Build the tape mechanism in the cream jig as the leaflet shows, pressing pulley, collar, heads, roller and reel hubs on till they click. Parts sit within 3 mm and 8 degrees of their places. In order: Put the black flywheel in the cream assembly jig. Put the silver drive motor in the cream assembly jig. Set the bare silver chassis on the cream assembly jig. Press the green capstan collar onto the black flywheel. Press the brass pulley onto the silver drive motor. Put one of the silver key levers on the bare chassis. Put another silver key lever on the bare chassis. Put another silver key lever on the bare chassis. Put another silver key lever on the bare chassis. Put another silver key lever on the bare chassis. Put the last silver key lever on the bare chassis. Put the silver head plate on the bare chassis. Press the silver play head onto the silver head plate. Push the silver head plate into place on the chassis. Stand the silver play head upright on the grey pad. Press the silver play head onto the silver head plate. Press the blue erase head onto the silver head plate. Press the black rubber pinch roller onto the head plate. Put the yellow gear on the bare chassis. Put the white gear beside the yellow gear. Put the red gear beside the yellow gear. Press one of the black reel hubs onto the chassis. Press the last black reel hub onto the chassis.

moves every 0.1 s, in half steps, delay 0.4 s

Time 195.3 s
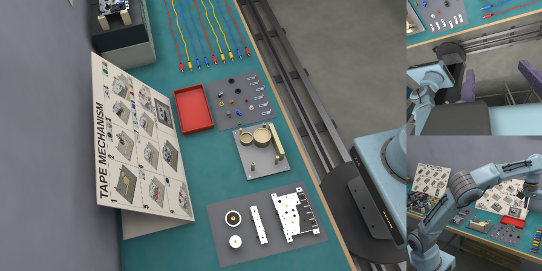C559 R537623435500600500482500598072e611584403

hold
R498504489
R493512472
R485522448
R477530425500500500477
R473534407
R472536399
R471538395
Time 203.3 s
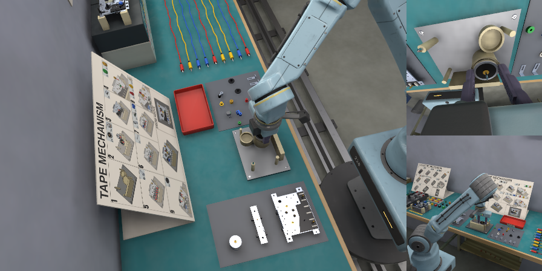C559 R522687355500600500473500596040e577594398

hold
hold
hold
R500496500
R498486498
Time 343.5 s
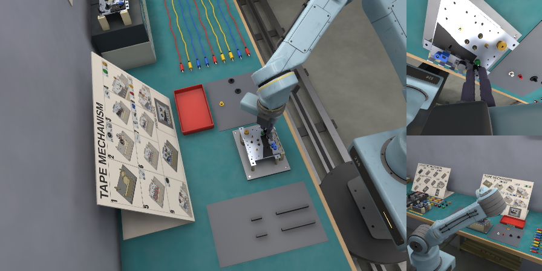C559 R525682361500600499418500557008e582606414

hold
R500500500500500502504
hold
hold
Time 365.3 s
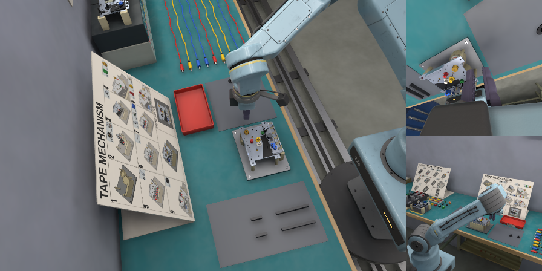C559 R510679375500600500519500598014e580606412

R489530579500564500500e506530523
R491532568500552500500e501526518
R494528542500534500500e497520514
R497526526500522500500
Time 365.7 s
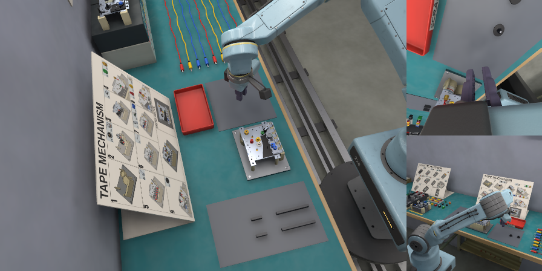C559 R508683392500600500564500577014e582608416

R498516510
R499506504502502500500
R500500500
hold
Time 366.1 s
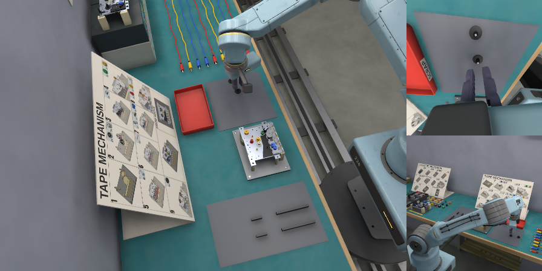C559 R506690407500600500588500547014e582614420

hold
hold
R500504500
R500510500500502500500
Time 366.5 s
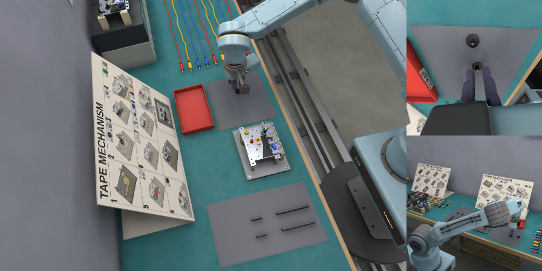C559 R506692408500600500590500543014e582615421

R500516500
R500518498
R502512500
hold
hold
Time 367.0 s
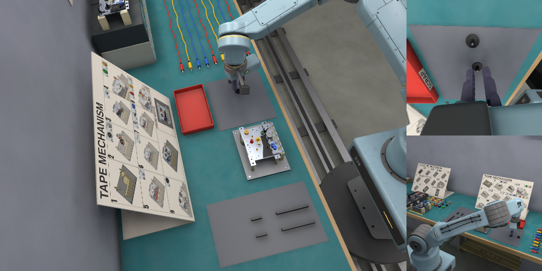C559 R506693408500600500591500542014e582616421

R502498500500500500486
hold
R500500500
hold
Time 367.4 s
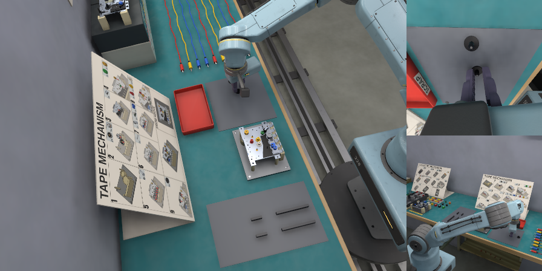C559 R506695408500600500591500542014e582617422

hold
hold
R500498500
R500484500
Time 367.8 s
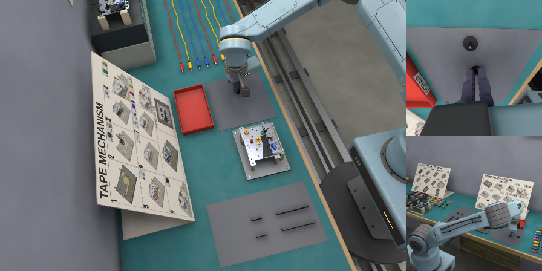C559 R506695408500600500591500542007e582617422

R501468494
R504462468
R509462439
R512464417
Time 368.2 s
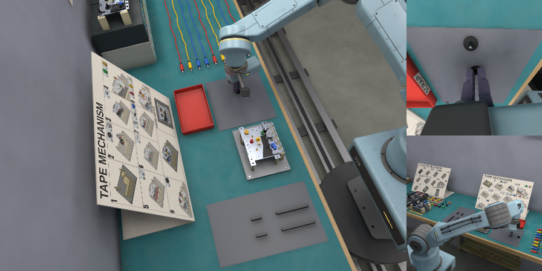C559 R506695408500600500591499542006e582617421

R512466403500498500500
R513470397
R515474397
R515478399e483482470
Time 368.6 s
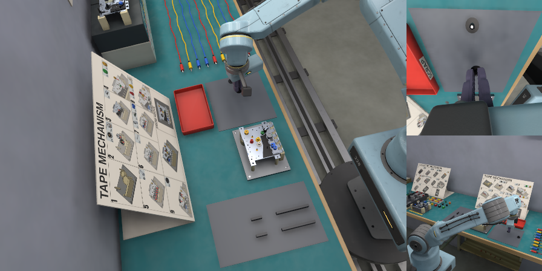C559 R507688401500600501591500542006e583611418

R512482405498498500500
R511490419
R509496430
R507504450
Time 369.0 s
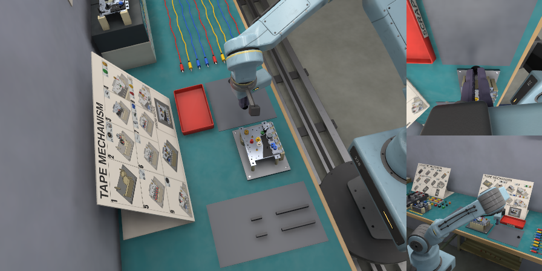C559 R511680377500600501590500543006e579603410

R504510468
R503508486
hold
R500500500
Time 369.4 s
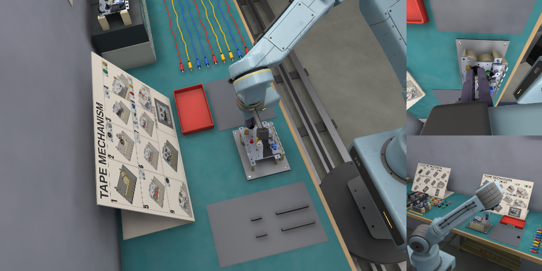C559 R513678361500600500590500544006e576601405

hold
hold
R500504500
R500508502
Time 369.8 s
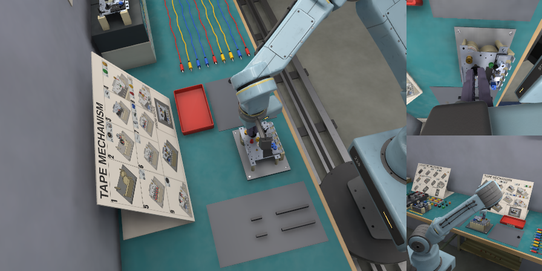C559 R513680357500600500590500544006e574602404

R498510502
R498512500
hold
hold
R500500500
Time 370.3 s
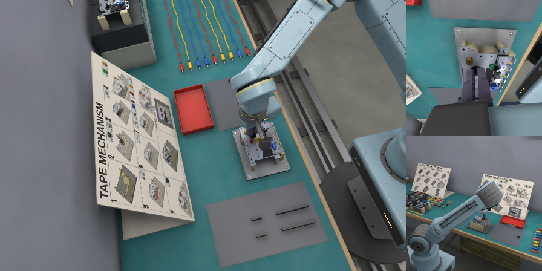C559 R513681357500600500590500544006e574602404

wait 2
R500504500
R500508500
R500510500
R500510500
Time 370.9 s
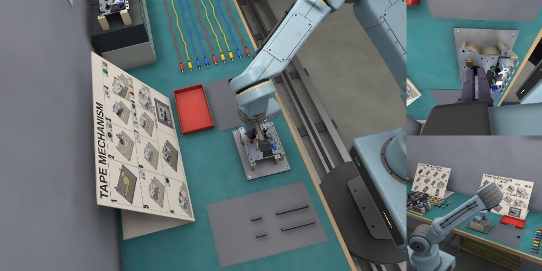C559 R513682357500600500590500544006e573603404

hold
hold
R500506500
R500504500
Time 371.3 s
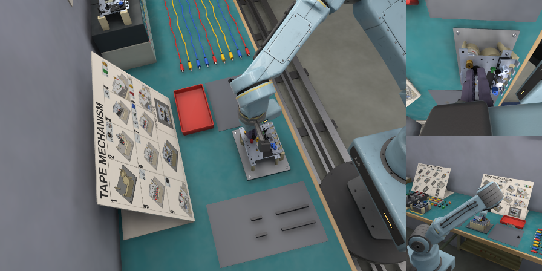C559 R513683357500600500590500544006e573603404

R500500500
R500498500
R500496500
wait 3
R500502500
hold
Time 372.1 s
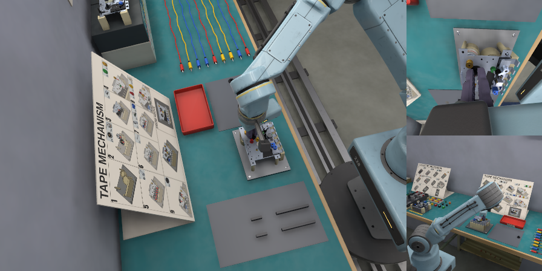C559 R513683357500600500590500544006e573603404

R500502500
R500502500500500500514
R500502500500498500505
hold
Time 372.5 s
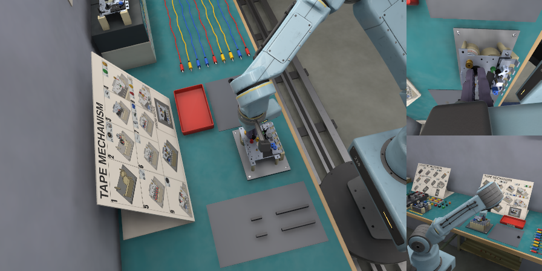C559 R513683357500600500590500544006e573603404

R500500500500500500500
hold
hold
R500496500
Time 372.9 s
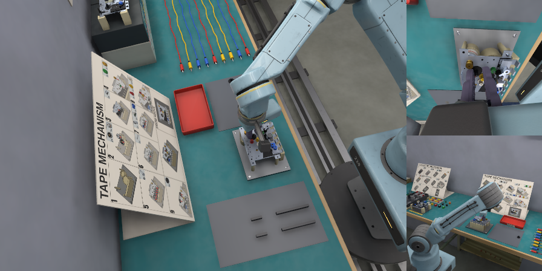C559 R513683357500600500590500544011e573603404

R498492500
R498480502
R498472510500502500500
R495474538500506500500
R487484569500512500503e524502523
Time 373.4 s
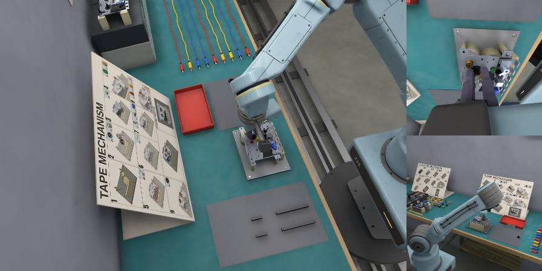C559 R513683357500600500590500544011e573603404

R483496592500516500500e524512533
R481506600500516500500
R480514606500518500500
R478516606500518500500
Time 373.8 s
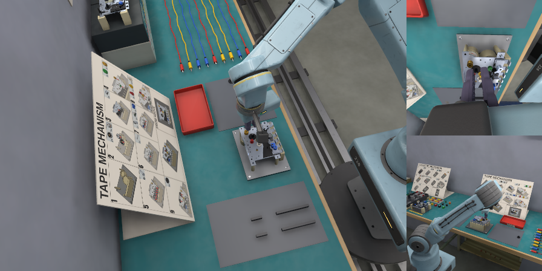C559 R512677363500600500591500541011e576601404

R480520606500518500500
R481522602500516500500
R481526600502516500500
R480530594502516500500
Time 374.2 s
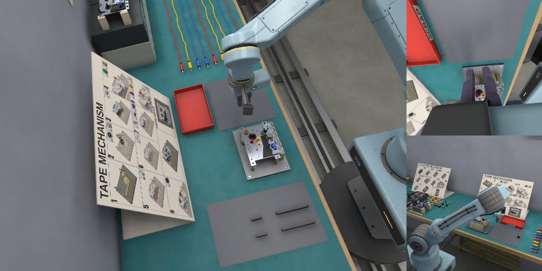C559 R508679385500600500596500529014e580604411

R484530576500514500500
R488532563500510500500
R492530541502506500500
R496524522502504500500
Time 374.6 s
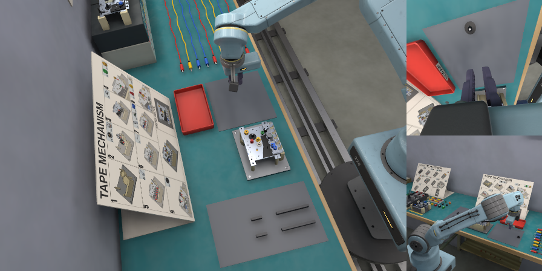C559 R504684407500600500599500517014e581610417

R498514510
hold
hold
hold
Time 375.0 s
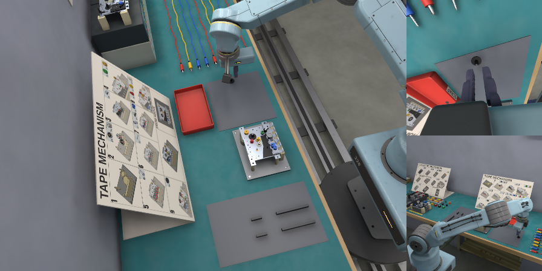C559 R501691419500600500599500510014e580617420

R500504500500502500500
R500510500
R500516498
R500518498
R502512500
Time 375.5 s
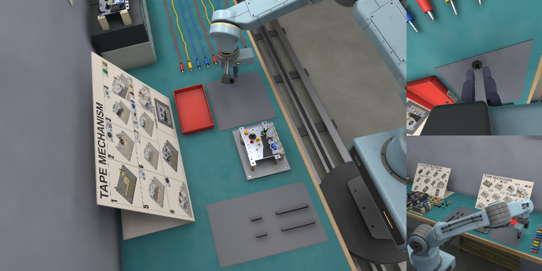C559 R501692420500600500600500510014e579618421

R504504501500500500486
hold
hold
hold
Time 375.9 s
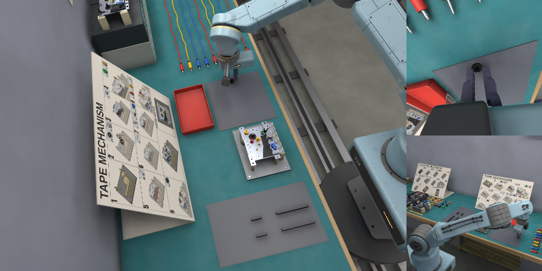C559 R501695419501600500600499509014e579620421

hold
hold
R500496500
R500480500
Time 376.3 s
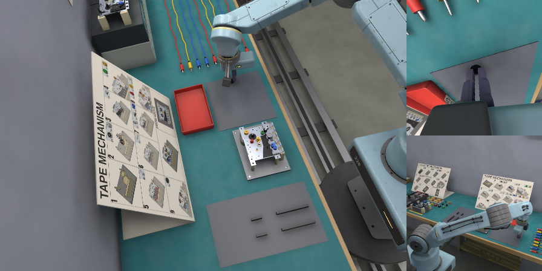C559 R502695419500600500600499509007e579619421

R501462494
R507456461
R514458423e511464484
R519464398
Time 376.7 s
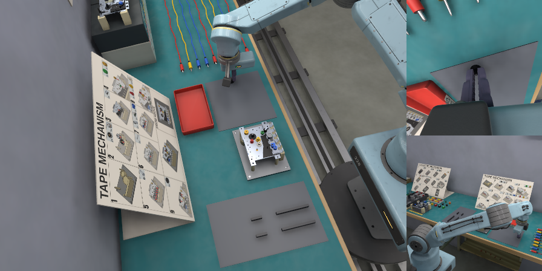C559 R502695419501600500600499509006e579619421

R521470390
R522472384
R524476382498498500500
R524480382
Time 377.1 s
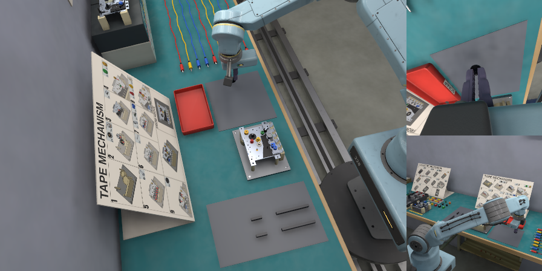C559 R503686411500600501600500509006e581613418

R522482382
R522486382500498500500
R521490386
R519496398e470492466
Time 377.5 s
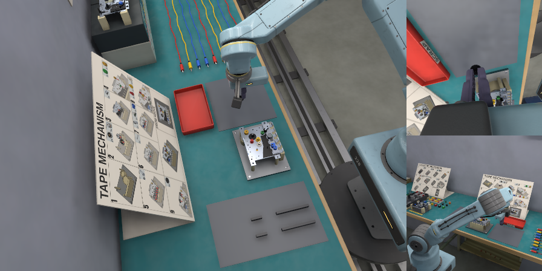C559 R508680386500600501600500509006e581604412

R516504413
R511514443
R506518467
R503512484
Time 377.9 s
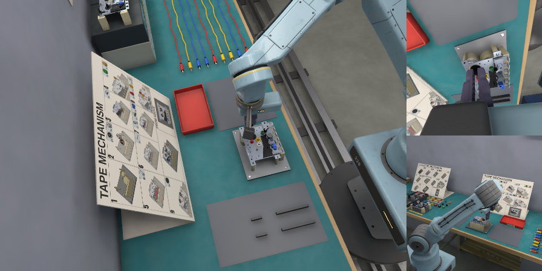C559 R513677361500600501599500510006e576599403

hold
R500500500
hold
hold
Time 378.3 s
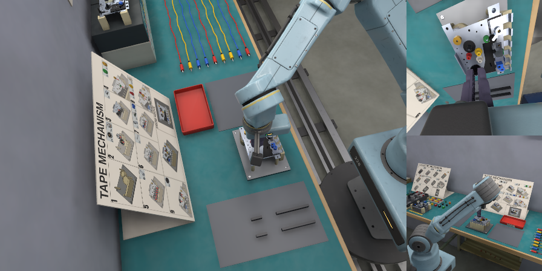C559 R515679347500600501599500510006e571599399

R500502500
R500506500
R500510500
R500512502
R500508502
R500504500
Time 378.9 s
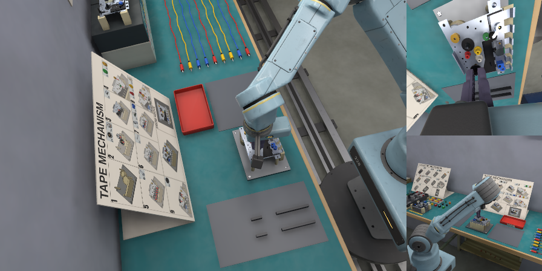C559 R515680346500600500599500510006e570599398

hold
hold
R500504500
R500508500
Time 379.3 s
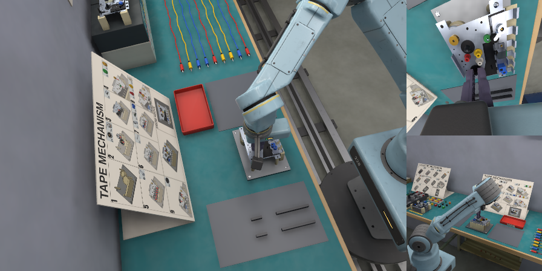C559 R515682347500600500599500510006e569600399

R500508500
R500508500
R500508500
hold
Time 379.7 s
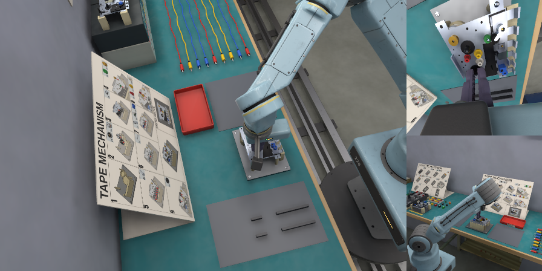C559 R515683346500600500599500510006e569601399

R500506500
R500502500
R500500500
R500498500
R500496500
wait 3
R500502500
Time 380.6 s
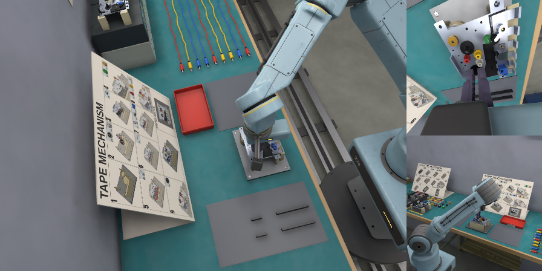C559 R515683346500600500599500510006e569601399

R500504500
hold
R500500500500500500514
R500500500500500500504
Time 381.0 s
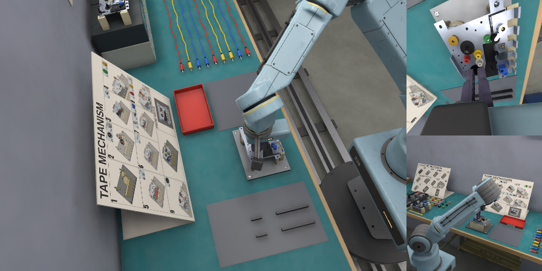C559 R515683346500600500599500510006e569601399

hold
hold
hold
hold
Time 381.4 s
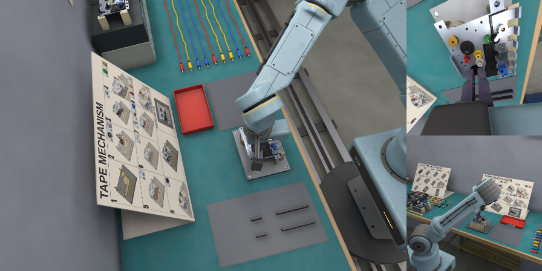C559 R515683346500600500599500510007e569601399

R500498500
R498494500
R500482500
R504468501
R511448504
R518436503500500500535
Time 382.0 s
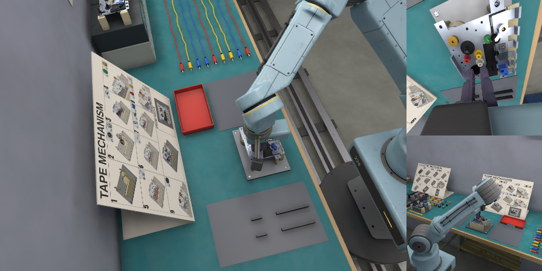C559 R515683346500600500599500510010e569601399

R520432504e541470498
R520440504
R515456505
R512470502
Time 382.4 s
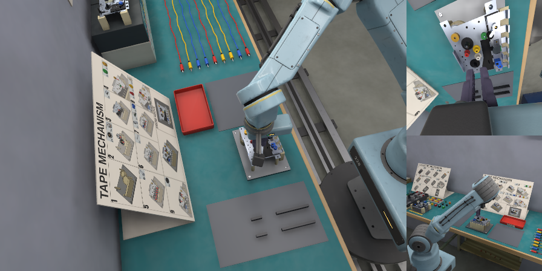C559 R517674347500600500599500510010e575595397

R506486501
hold
hold
hold
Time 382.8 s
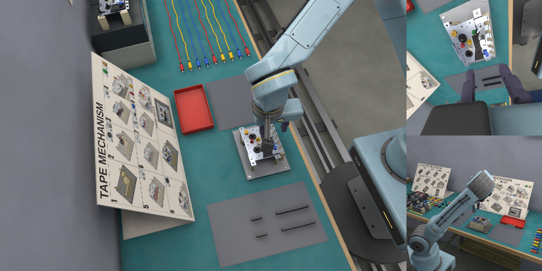C559 R521662348500600500599500510045e582590397

hold
hold
hold
hold
